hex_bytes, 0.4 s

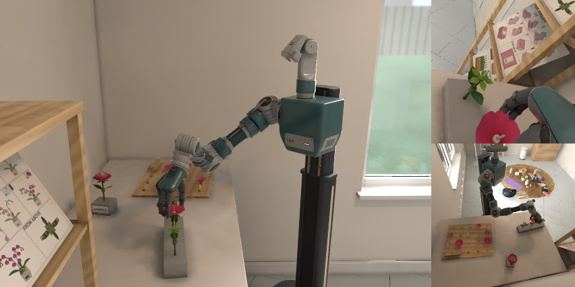R -139 570 1179, 0 100 -1, -53 -1 -85, 66, tips 15 7 124, 23 88 125, 6 87 125, -10 43 56, -22 42 51. Base. Camera 727, 0 28 96, 100 0 0

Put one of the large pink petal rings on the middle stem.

8008008008008008004C67FB78B80081184C7FE804846800800800800800800800800800800
